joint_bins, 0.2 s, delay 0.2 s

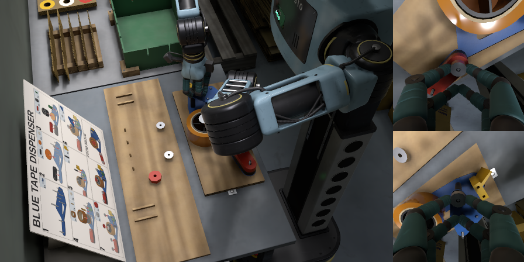R joints 71 52 -106 129 -115 72 26, 296 -142 88, -7 5 -100, -56 -83 0, 18, tips 19 -17 130, 19 17 131, -19 6 127, -19 -6 127. L joints 89 12 -130 125 -110 59 -9, 222 52 63, -7 5 -100, -59 -81 0, 18, tips 19 17 130, 19 -17 131, -19 -5 126, -19 6 127. Torso joints 833. Base. Camera 525 728 1063, -15 -59 -79, -97 26 -1

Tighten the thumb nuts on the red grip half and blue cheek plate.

126 128 129 128 127 128 139 5 128 142 115 128 112 106 128 112 108 128 144 108 130 126 127 128 129 127 116 5 129 115 117 128 143 107 128 144 110 128 112 110 128 128 128 128
